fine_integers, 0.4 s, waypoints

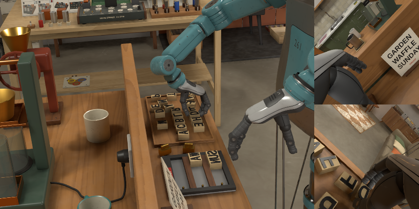R 310 -378 32, 0 -1 -100, -99 14 0, 31, tips 15 24 124, 21 69 125, 4 70 125. L 416 340 312, 0 0 -100, -97 26 0, 96, tips 15 12 123, 21 -106 124, 4 -106 125. Base. Camera 834 1122 853, -23 -87 -44, -96 28 -5
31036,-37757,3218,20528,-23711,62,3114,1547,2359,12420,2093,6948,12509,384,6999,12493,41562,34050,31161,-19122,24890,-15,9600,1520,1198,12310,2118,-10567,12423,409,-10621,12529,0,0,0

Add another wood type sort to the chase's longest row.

31033,-37754,3469,20530,-23711,60,1656,1649,3945,12125,2024,6016,12256,392,6474,12373,41563,34068,31187,-19122,24890,-16,9600,1520,1198,12310,2118,-10567,12423,409,-10621,12529,-12,-11,0
